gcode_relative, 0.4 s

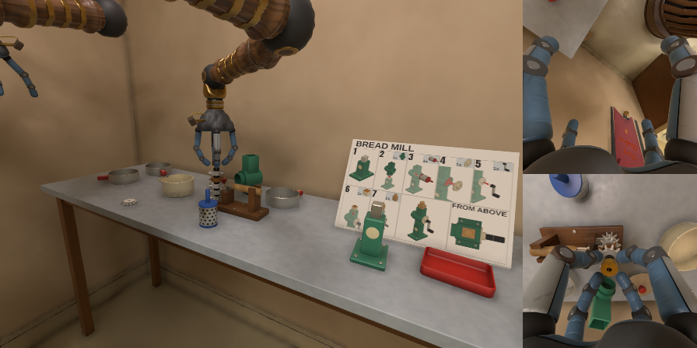R 713 85 171, 0 0 -100, 65 76 0, 39, tips 0 -29 179, 29 0 179, 0 29 179, -29 0 178. L 279 678 389, 0 0 -100, 0 -100 0, 195, tips 0 110 179, 110 0 179, 0 -110 179, -110 0 179. Camera 77 -555 365, 79 55 -26, 58 -82 3

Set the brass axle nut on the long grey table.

T1 G91 G1 X0.3 Y-0.1 Z0.4 A-0.1 B-0.3 C-41.4 S39.6
